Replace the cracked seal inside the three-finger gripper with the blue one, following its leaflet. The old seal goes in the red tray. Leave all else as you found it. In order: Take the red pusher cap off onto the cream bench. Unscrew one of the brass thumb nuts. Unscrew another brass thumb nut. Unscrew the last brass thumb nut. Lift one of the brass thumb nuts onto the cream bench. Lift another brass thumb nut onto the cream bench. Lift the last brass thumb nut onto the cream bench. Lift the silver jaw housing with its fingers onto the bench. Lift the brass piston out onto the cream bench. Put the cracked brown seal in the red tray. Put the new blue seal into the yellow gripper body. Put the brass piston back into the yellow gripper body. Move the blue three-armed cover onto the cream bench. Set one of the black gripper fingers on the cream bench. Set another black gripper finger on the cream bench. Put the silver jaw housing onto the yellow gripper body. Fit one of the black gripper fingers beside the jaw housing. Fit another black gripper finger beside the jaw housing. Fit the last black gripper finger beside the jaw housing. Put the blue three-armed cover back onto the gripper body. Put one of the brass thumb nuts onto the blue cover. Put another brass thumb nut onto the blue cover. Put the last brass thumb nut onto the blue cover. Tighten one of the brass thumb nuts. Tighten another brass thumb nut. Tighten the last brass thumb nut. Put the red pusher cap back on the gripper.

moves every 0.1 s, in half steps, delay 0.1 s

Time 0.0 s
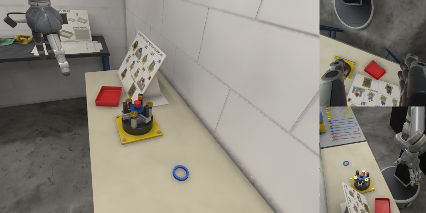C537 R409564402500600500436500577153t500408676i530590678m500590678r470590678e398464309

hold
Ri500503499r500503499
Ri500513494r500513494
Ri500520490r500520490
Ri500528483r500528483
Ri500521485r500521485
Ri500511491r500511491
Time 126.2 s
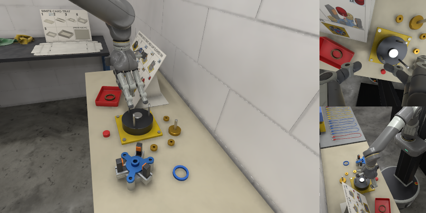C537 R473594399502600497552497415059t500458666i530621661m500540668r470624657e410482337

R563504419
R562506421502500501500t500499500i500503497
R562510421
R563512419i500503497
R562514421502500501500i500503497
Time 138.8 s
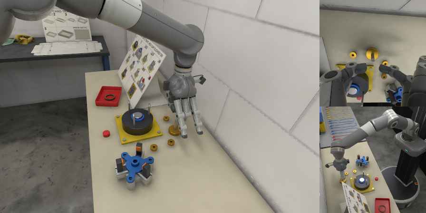C537 R523605382501600497535496406029t500473657i530622660m500524659r470623659e441505340

R500500500t500503500i500503497m500498500r500501499
Rt500500501i500507494m500501501r500504496
R498504499
R499526497
R498546496i500503497
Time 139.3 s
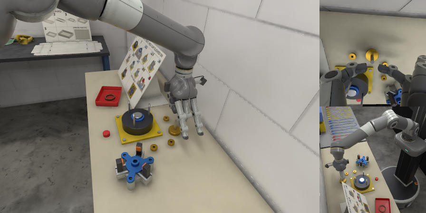C537 R524607382502600497535497406026t500474658i530623659m500523660r470624657e441505340

R499550497
R500536500
R498518499i500503497
R498506499i500504496
R500500500
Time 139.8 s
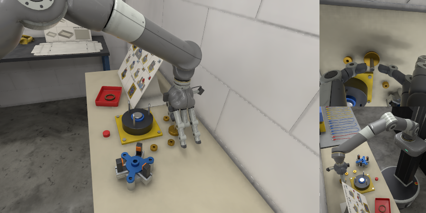C537 R523616381501600497535497406027t500474658i530622660m500524660r470624657e442508341

Rt500505500i500503497m500496501
hold
Rt500505500m500495500
Rt500504500m500495500
Rt500503500m500495500
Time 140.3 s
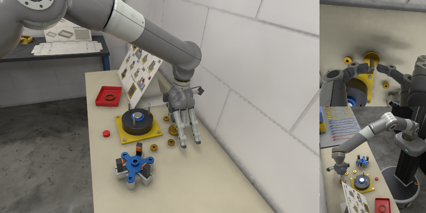C537 R523616381501600497535497406017t500479658i530621660m500518660r470624657e442508341

Rt500503500m500495500
Rt500504500m500495500
Rt500499500m500495500
Rm500495500
Rt500504497i500502498m500494496r500498502
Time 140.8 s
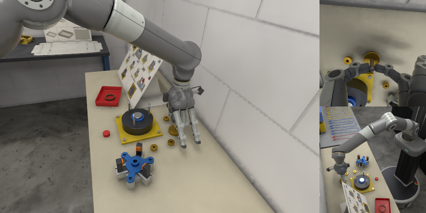C537 R523616381501600497535497406010t500480659i530621660m500512661r470624657e442508341

Rt500509495i500499501m500488492r500495505
Rt500513493i500495504m500483489r500493506
Ri500493506m500484490r500492506
Rt500512494i500492506m500483490r500492506
Ri500493505r500492506
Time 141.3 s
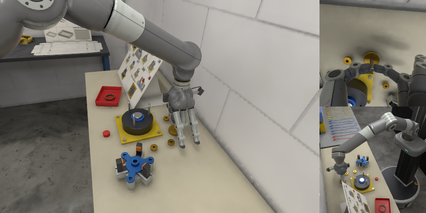C537 R523616381501600497535497406006t500482657i530613667m500511659r470615664e442508341

Rr500492505
Ri500499501r500492505
R500494500m500482489r500492505
R500474500r500492505
R496446500r500492504
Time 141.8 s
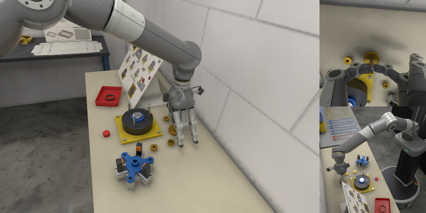C537 R523614381501600497535497406006t500483657i530608670m500511660r470603673e442507341

R480422502
R463408505
R445412508r500496501
R428424509
R417436511
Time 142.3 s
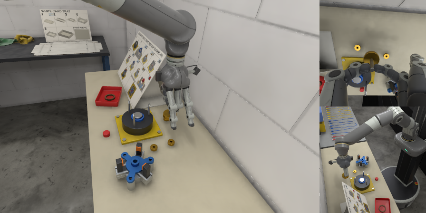C537 R511592383502600498535497406006t500483657i530608670m500511660r470595676e429492337

R410444511
R404460513
R403476514
R420498511
R444522507
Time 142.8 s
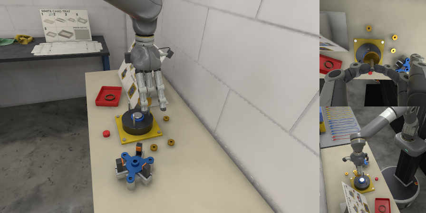C537 R487584386502600497535497406006t500483657i530608670m500511660r470594676e413479332

R473550504
R492564502
R500560500499500502500
R501546498
R499532497
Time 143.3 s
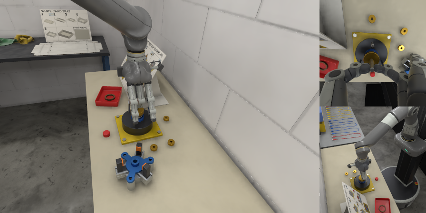C537 R483599387501600496535496406006t500483657i530608670m500511660r470594676e414483336

R498522499
R500510500
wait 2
Rt500506497m500490495
Rt500500501m500499500
Rt500498500m500501500
Rt500497500m500502500
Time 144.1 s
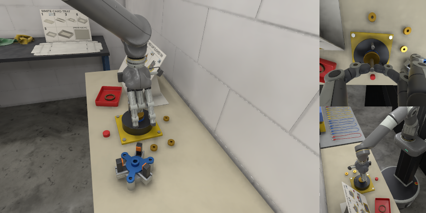C537 R483602387501600497535496406008t500481658i530608670m500513660r470594676e414484337

Rt500496499m500503499
Rt500492500i500505497m500510500r500509496
Rt500491500i500509494m500511500r500519490
Rt500496500i500511491m500508500r500518490
Ri500510492r500516490
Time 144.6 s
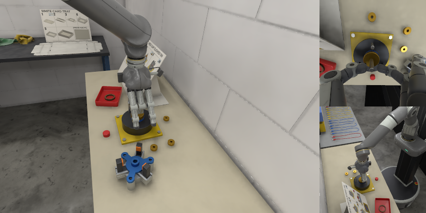C537 R483602387501600497535496406027t500473657i530615665m500523660r470610668e414484337

Ri500509493m500501500r500512491
R500486500r500510492
R500462500i500502498
R500450496t500497500i500502498m500504500r500504497
R500456488500504500500i500503497
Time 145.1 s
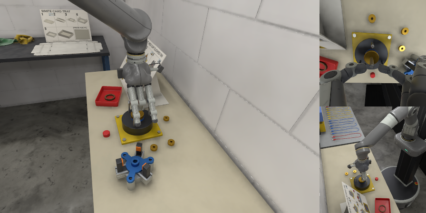C537 R483595386501600497535496406029t500473657i530622660m500525660r470624658e413481335

R501468472500508500500t500492500m500508500
R503478454500512500500t500489505m500513507
R504486441502516501500t500493501i500504496m500506501
R506494435502518501500t500493506m500511511
R506498435499518502500t500493509m500508511
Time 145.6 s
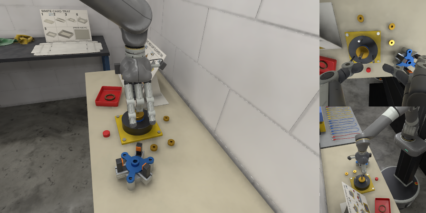C537 R484590373501600498522498403052t500463660i530622659m500537665r470625657e410475327

R505498437499518502500t500483516m500515513
R503502436500518500500t500493510m500503505
R504502434500518500500t500490506m500507503
R506504435500518500500t500499502m500500501
R505506437500518500500t500491501m500509501
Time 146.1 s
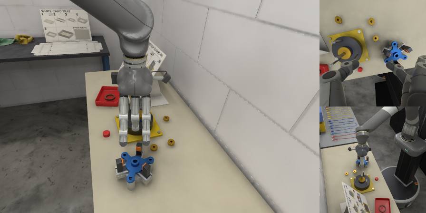C537 R485590355500600498505498400080t500447676i530622659m500551678r470625657e409471319

R503508436500516500500t500485500m500515500
R503510436500516500500t500478500m500523500
R506514435500518500500t500474500m500526500
R505516439500518500500m500518500
R504520448500514500500
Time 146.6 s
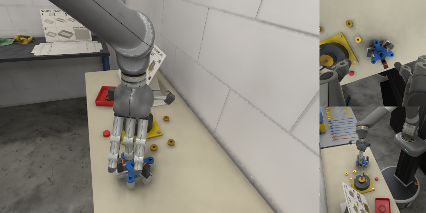C537 R487593337500600499488499401137t500420677i530622659m500580678r470625657e409468313

R502522463500510500500
R501518479
hold
hold
hold
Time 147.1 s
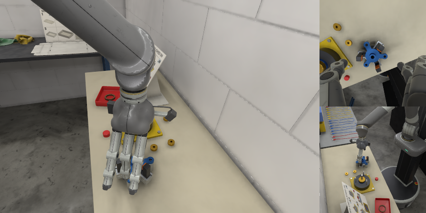C537 R487597332500600499483499401144t500415676i530622659m500582678r470625657e411469313

R500500500
Ri500502498r500498501
Rt500498500i500494504m500503500r500491507
Rt500495500i500482512m500505500r500479514
Rt500493500i500475515m500507500r500472517
Rt500494500i500483509r500476514
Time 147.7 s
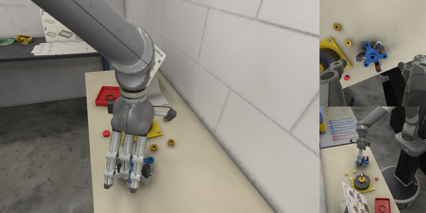C537 R487597332500600499483499401152t500412676i530607671m500587678r470610668e411469313

Rt500497500i500493502
hold
hold
Ri500499499r500499500
R500504500t500505500i500493501m500495500r500494500
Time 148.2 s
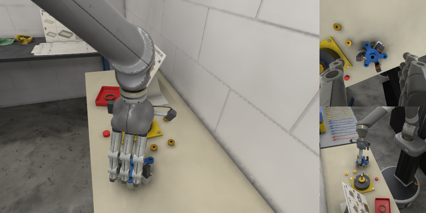C537 R487597332500600499483499401153t500407676i530593677m500590678r470591678e411469313

R501508503
R501514503t500504500i500494501m500495500
R501516503500502500500t500503500i500496500m500496500r500496500
R500528500t500504500i500496500
R500548500t500503501i500499500r500499500
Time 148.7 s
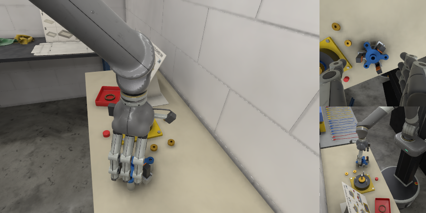C537 R487601333500600499483499402146t500413676i530583679m500583678r470583679e413470316

R500562500t500516504i500493502m500492502r500492502e532522520
R500568500t500503501i500499500m500498500r500499500e537524521
R498558499t500514503i500492502m500493502r500493502
R498540499t500498498i500501499m500501499r500501499
R500522500t500493497i500503499m500504499r500503499
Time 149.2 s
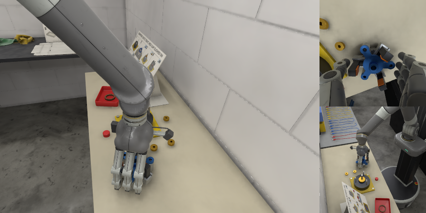C537 R487617332500600499483499402129t500425679i530577680m500577680r470578680e421476321

R500508500i500505498
Rt500494498r500503499
hold
Rt500507500i500496500m500496500r500497500
Rt500506500i500495500r500496500
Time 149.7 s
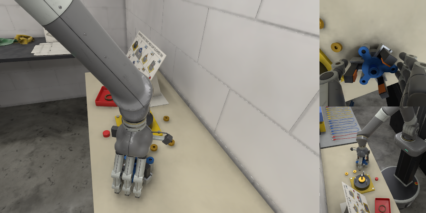C537 R487619333500600499483499402139t500418676i530580678m500580679r470581678e422477322

Ri500495500r500496500
Ri500496500m500497500r500496500
Ri500496500m500497500r500497500
Rt500501500i500496500m500497500r500497500
Rt500502500i500495500m500497500r500497500
Rt500503500i500495500m500497500r500496500
Rt500503500i500495500m500496500
Rt500503500i500495500m500501500r500496500
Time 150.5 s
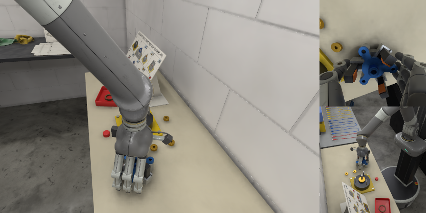C537 R487619332500600499483499402124t500426677i530569678m500573678r470571679e422477322

Rt500503500i500495500r500496500
R500500500t500503500i500495500
Rt500503499i500495500r500496499
Rt500501499i500495500m500501499r500496499
Rt500498500i500495500r500496500
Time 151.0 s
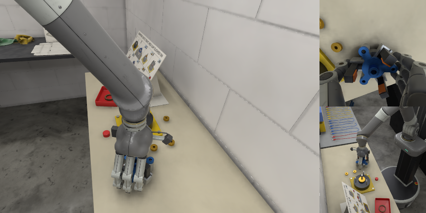C537 R487619333500600499483499402122t500429676i530561678m500574678r470565678e422477322

Rt500498500i500495500m500501500r500494500
Ri500495500r500494500
Ri500495500r500495500
Ri500495500r500494500
Ri500495500r500494500
Ri500495500r500495500
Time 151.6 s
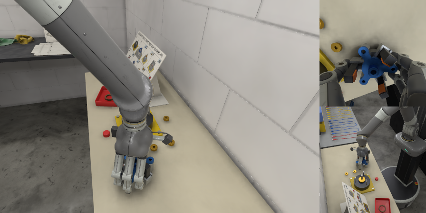C537 R487619332500600499483499402126t500427676i530553678m500575678r470557678e422477322

Ri500495500r500495500
Ri500495500r500495500
Ri500495500r500495500
Ri500495500r500495500
Ri500501500r500495500
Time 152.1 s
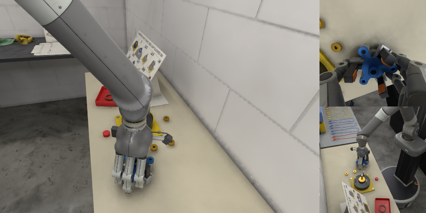C537 R487619332500600499483499402126t500426676i530547678m500575678r470548678e422477322

Ri500501500r500495500
Rr500499500
Rt500524500i500491499m500492501r500492499
Rt500541498i500482498m500482502r500484498
Rt500553493i500475496m500476502r500476496
Rt500550493i500474495m500477502r500475495
R499500497500500500500t500551492i500472495m500474501r500473495
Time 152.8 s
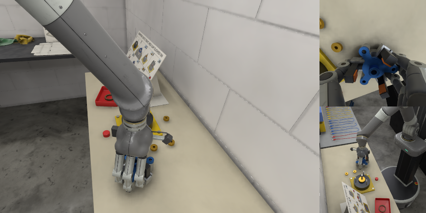C537 R487619333500600499483499402117t500433676i530547678m500572679r470547678e422477322

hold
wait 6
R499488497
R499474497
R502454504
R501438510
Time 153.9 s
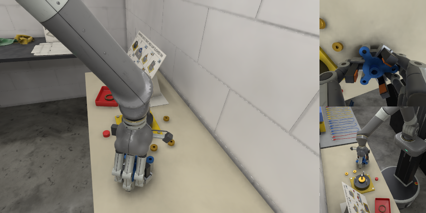C537 R487615333500600499483499402116t500433676i530547678m500572679r470547678e419475320

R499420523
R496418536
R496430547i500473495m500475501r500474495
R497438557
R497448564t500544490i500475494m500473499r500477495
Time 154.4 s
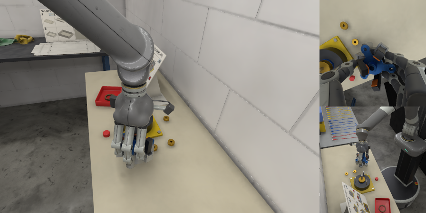C537 R487595344500600499483500402061t500469672i530526675m500553679r470526674e410470317

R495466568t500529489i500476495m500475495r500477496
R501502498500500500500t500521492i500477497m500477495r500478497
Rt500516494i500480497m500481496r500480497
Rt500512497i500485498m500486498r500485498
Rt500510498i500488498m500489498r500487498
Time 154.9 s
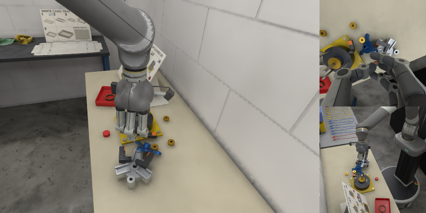C537 R487592347500600500483500402000t500500662i530497670m500522674r470497670e409470317

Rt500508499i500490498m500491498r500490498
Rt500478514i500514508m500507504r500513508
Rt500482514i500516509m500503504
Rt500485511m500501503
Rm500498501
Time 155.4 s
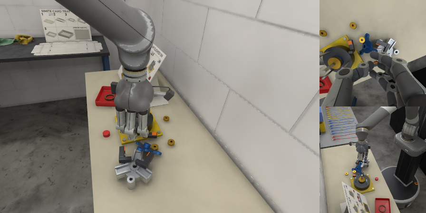C537 R486593347500600499483499402012t500488674i530505677m500523678r470505677e409470317

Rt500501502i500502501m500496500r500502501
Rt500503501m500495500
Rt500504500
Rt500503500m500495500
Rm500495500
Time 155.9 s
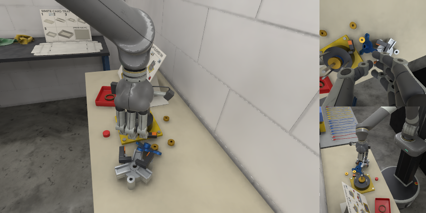C537 R486593347500600499483499402004t500490676i530506678m500517678r470506678e409470317

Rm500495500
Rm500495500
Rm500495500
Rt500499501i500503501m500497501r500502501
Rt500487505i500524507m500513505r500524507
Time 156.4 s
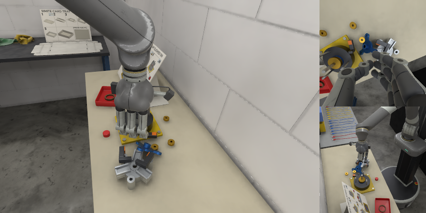C537 R486593347500600499483499402000t500490676i530507678m500512679r470507678e409470317

Rt500460509i500554508m500538507r500554508
Rt500431503i500593491m500566502r500593491
Rt500433496i500588477m500560496r500588477
Rt500456494m500543492
Rt500475493i500525484
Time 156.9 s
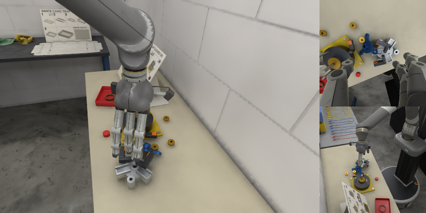C537 R486593347500600499483499402138t500420681i530610668m500582681r470610668e409470317

Rt500487495i500514489r500514489
Rt500492496
R502502501499496502500t500501498i500506495m500496499r500506495
R507504504498482506500
R511508509498468511500t500508499m500491499
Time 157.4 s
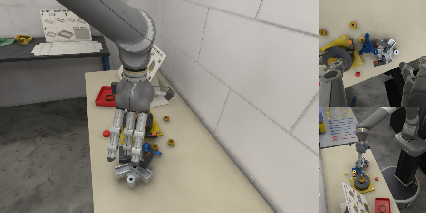C537 R487593347498600499489498401151t500412677i530624657m500586678r470624657e411471318

R516512515497456512500t500511499m500489499
R520514517495448516500t500510500m500488500
R520516517494446517500t500508500m500488500
R520516517496446517500t500506500m500487500
R520516517496446517500t500506499m500488500
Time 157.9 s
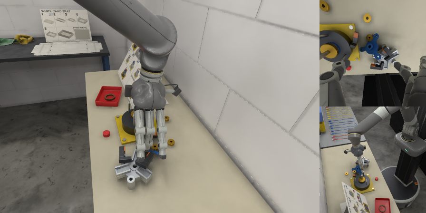C537 R492597352486599490538496407120t500425676i530624657m500568678r470624657e423479325

R520516517495446516500t500506499m500488500
R520520520495446516500t500508499m500488500
R517524518492448516500t500509500m500488500
R514532516491452514500t500509500m500488500
R510538518492458509500t500510500m500488500
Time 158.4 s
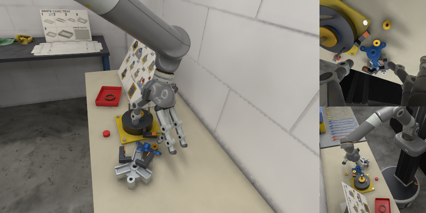C537 R497603357480595475579500438091t500435676i530624657m500549678r470624657e434491332

R508532514491470506500t500510500m500488500
R504522509493480503500t500510500m500488500
R502510504t500510500m500488500
R500502500t500511500m500495500
Rt500512500m500495500
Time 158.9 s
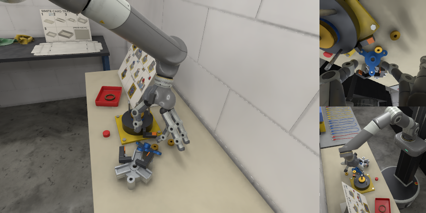C537 R498608359482593467588500452060t500449676i530624657m500533678r470624657e436497337

Rt500512500m500497500
Rt500512500m500497500
Rt500512500
Rt500506499i500498502m500488497r500499501
Rt500501500i500501500m500499500r500501500
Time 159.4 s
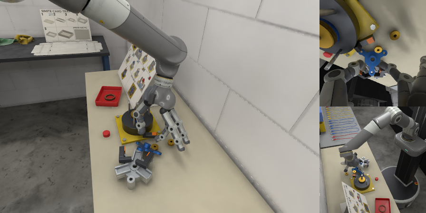C537 R498608359482593467588500452039t500465676i530624657m500527677r470624657e436497337

R499504497t500504499i500500501m500495499
R495522490t500509498i500495504m500492498r500495505
R494538484t500503500i500500499m500504501r500499500
R492538486i500502498r500501499
R495528490m500508502
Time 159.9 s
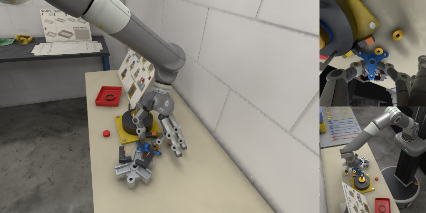C537 R497615356482593467588500452033t500470675i530623658m500526677r470623658e437498337

R496514495502500501500t500499501
hold
hold
Rt500505500m500496501
hold
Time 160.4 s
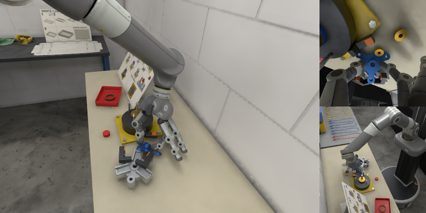C537 R497616355482593468588500452035t500470676i530625657m500528678r470625657e437498337

Rt500505500
Rt500501500m500495500
Rm500495500
Rm500494500
Rm500495500
Rm500494500
Rm500495500
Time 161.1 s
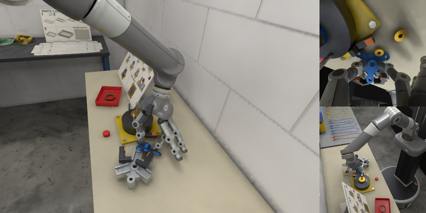C537 R497616355482593468588500452027t500472676i530625657m500521678r470625657e437498337

Rt500506498i500499501m500493497r500499501
Rt500513496i500495505m500483493r500495504
R498502499t500520493i500493506m500473488r500493506
R500500500t500519494i500493506m500476490r500493506
Rt500520493i500492506m500475489r500492506
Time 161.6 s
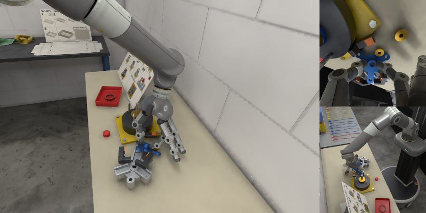C537 R496616355482593468588501452023t500472676i530618662m500518677r470619662e437498337

Rt500514495i500492506m500483493r500492506
Rt500510497i500492506m500490496r500492506
Ri500492505r500492505
R500498500i500492505r500493505
Ri500493504
